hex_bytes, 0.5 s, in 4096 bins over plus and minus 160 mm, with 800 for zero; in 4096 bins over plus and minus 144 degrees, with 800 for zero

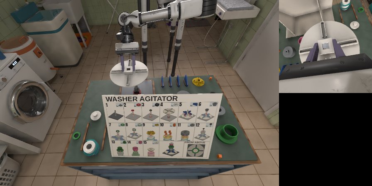R -83 414 488, -1 71 -71, -100 0 0, 43. Base. Camera 627, -5 78 62, 100 7 0

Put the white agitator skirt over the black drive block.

7BA6EE85A800800800B3C800800800
